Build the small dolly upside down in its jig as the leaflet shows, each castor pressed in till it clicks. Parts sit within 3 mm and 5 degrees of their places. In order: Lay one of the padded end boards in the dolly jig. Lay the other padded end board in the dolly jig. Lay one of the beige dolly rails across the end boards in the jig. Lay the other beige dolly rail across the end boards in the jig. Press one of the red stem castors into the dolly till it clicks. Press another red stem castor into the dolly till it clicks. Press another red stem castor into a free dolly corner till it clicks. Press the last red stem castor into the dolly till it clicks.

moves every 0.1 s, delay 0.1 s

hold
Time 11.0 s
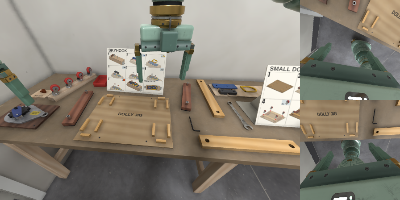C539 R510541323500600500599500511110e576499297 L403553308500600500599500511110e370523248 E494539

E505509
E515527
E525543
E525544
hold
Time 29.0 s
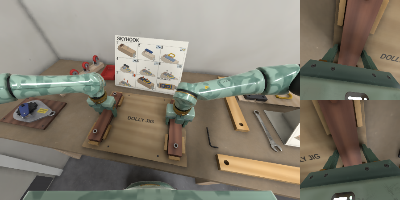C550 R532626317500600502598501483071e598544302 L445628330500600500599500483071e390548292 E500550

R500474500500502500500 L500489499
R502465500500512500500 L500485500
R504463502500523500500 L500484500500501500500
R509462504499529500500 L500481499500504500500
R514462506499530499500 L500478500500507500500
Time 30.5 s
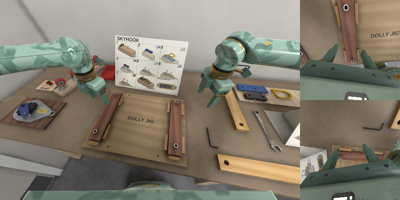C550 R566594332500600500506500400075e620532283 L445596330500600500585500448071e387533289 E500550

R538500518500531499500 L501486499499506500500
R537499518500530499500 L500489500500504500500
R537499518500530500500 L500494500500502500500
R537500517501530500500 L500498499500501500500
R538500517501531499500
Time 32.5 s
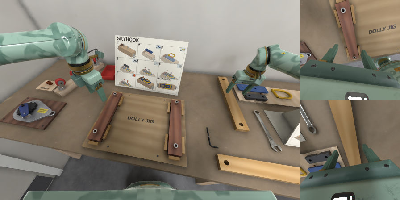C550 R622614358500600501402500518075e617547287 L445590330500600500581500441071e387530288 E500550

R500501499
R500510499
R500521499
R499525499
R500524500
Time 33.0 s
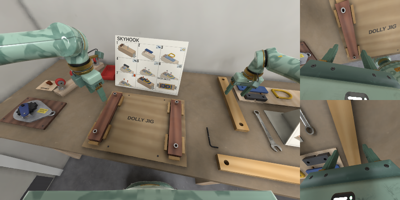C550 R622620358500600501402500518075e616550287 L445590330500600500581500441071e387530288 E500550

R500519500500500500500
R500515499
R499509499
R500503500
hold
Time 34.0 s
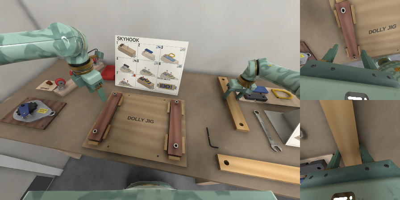C550 R622628358500600501402500518056e615554288 L445590330500600500581500441071e387530288 E500550

R500500500500500500490
R500500499500500500490
hold
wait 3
R500486500
R499472500500498500500
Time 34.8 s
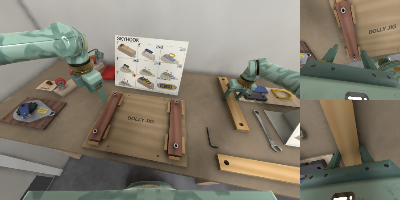C550 R622628358500600501402500518056e615553288 L445590330500600500581500441071e387531288 E500550

R498456500500494500500
R497448499500490500500
R495442499500488500500e506468495
R493443499500488500500e504469495
R489443499500488500500e501470498
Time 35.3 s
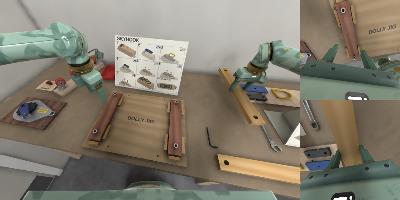C550 R620605358500600501400500503056e619540285 L445591330500600500581500441071e387531288 E500550

R485444499500487500500
R480445499500487500500
R475447499500487500500
R469451498500488501500
R464455498500488500500
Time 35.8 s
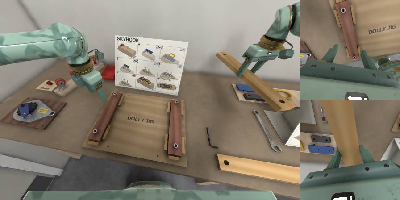C550 R611577358500600501402500480056e617526285 L445591330500600500581500441071e387531288 E500550

R459461498500487500500
R455465498500487500500
R451472497500488500500
R447478496500488500500
R446485496500488501500
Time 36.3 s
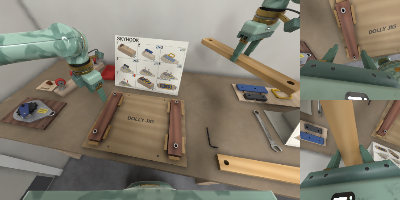C550 R588560357501600501409501459056e609517289 L445591330500600500581500441071e387531288 E500550

R445490496500487501500
R445494497500487500500
R445497496500488500500
R444498496500488500500
R444499496500487500500
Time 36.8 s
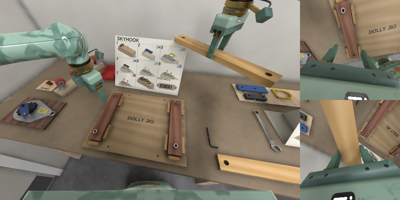C550 R560557355500600501420501440056e597514296 L445591330500600500581500441071e387531288 E500550

R444500496500487501500
R444502496500488501500
R446505497500488500500
R446509497500487500500
R447514497500487500500
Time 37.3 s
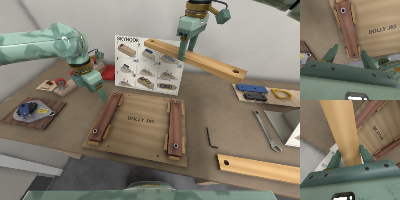C550 R531559354500600500436500423056e579514303 L445591330500600500581500441071e387530288 E500550

R449520497501488501500
R452526497501488501500
R457532497500488500500
R463538497500487500500
R469543498501487500500
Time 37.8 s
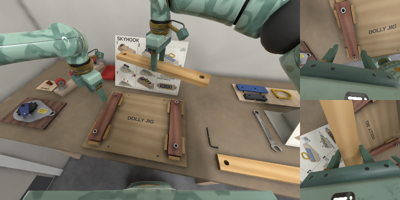C550 R506572352500600500455500411056e561523308 L445591330500600500581500441071e387531288 E500550

R476548499501488500500
R482551499500488500500
R488553499500488501500
R494551500501489501500
R498543499501492500500
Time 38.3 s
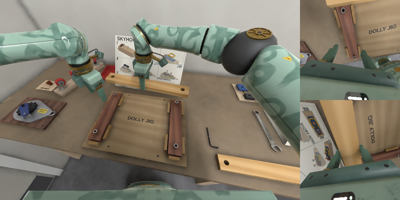C550 R495598352499600500476500403056e554538310 L445591330500600500581500441071e387531288 E500550

R501532499500495500500
R501517500
hold
hold
R501498499
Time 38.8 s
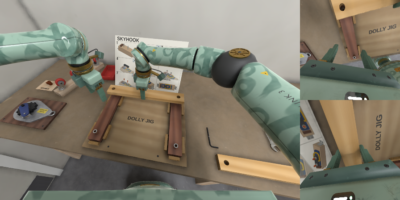C550 R494610352499600501482500402056e553543310 L445591330500600500581500441071e387531288 E500550

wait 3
R499503499
R498507499
R498509498
R499507499
R500505498
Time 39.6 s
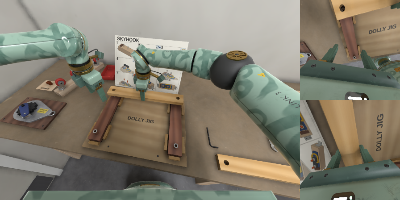C550 R494613352499600500482500402056e552546310 L445591330500600500581500441071e387531288 E500550

R501502498
R502501499
R502500500
R501500501
R499499502
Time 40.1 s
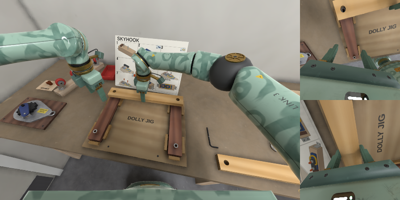C550 R494615352500600500482500402056e552546310 L445591330500600500581500441071e387531288 E500550

R498499501
R497500499
R499501498
R501501498
hold
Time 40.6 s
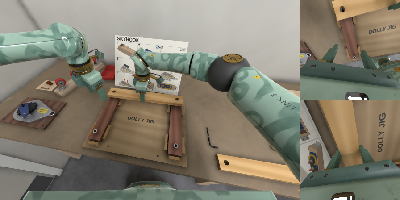C550 R494615352500600500482500402056e551547310 L445591330500600500581500441071e387531288 E500550

hold
hold
hold
R500503500e500507499
R500508500e499510499
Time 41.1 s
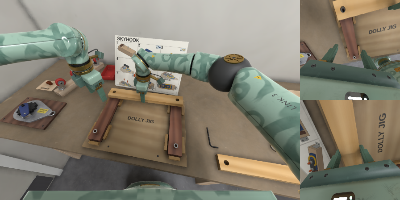C550 R494616352499600501482500402056e552548310 L445591330500600500581500441071e387531288 E500550

R500509499e499508499
R500507499e499504500
hold
hold
hold
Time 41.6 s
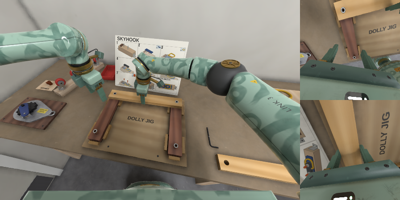C550 R494619352499600501482500402056e552550309 L445590330500600500581500441071e387530288 E500550

hold
R500500499500500499515
hold
hold
R501499500500500500500
hold
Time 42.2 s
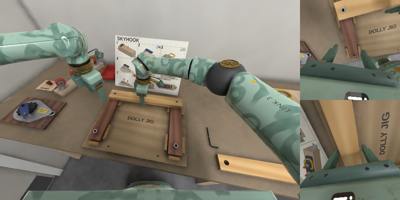C550 R494620352499600500482500402071e551550309 L445591330500600500581500441071e387530288 E500550

hold
R500500499
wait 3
R500488500500500500504
R501475499
R507464497500498500500
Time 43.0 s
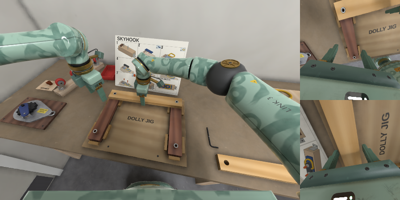C550 R494616352499600501482501402075e552547310 L445591330500600500581500441071e387530288 E500550

R515460494500496500500
R527462491500495500500
R537468488499494500500
R545475485499494500500
R547480484499494499500
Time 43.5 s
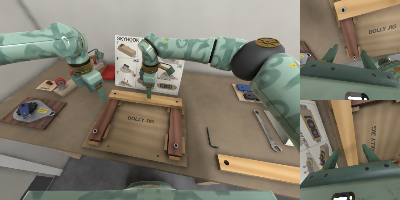C550 R506599348499600501490501400075e571535310 L445591330500600500581500441071e387531288 E500550

R549485483499494499500
R550489483499494499500
R551491483499494500500
R551493483499494500500
R550495483499494499500
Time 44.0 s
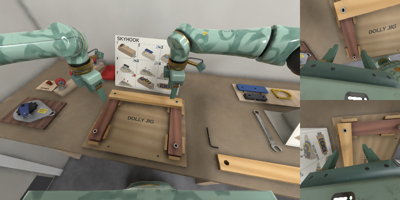C550 R531592340499600501501501400075e596530301 L445591330500600500581500441071e387531288 E500550

R547496483499495499500
R539497486499496500500
R530498490499497500500
R517499495
hold
